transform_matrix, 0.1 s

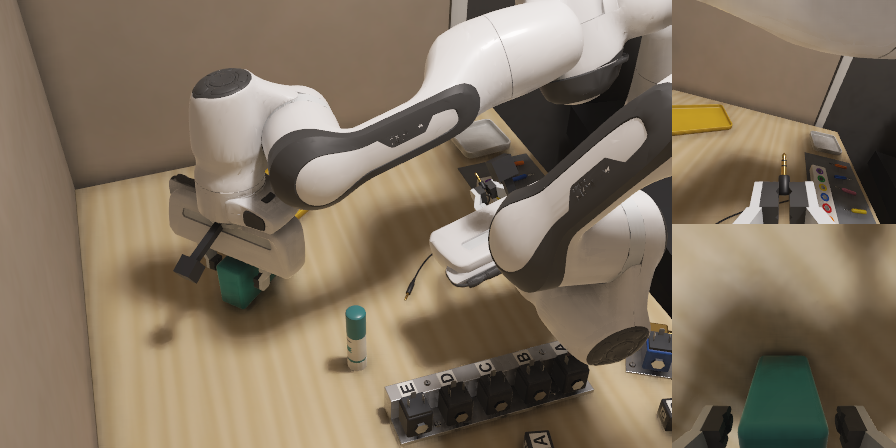R 808 -48 52, 6 6 -100, 78 -63 0, 65. L 480 -8 169, 21 -98 -1, -95 -21 25, 6. Camera 755 785 818, -8 -76 -64, -99 13 -4
right matrix: 0.625 0.779 0.056 0.808 0.776 -0.627 0.063 -0.048 0.084 0.004 -0.996 0.052; gripper: 0.065
left matrix: 0.250 -0.945 0.209 0.480 0.041 -0.205 -0.978 -0.008 0.967 0.253 -0.013 0.169; gripper: 0.006

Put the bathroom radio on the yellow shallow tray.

right matrix: 0.626 0.777 0.058 0.808 0.775 -0.629 0.066 -0.049 0.088 0.003 -0.996 0.050
left gripper: 0.000
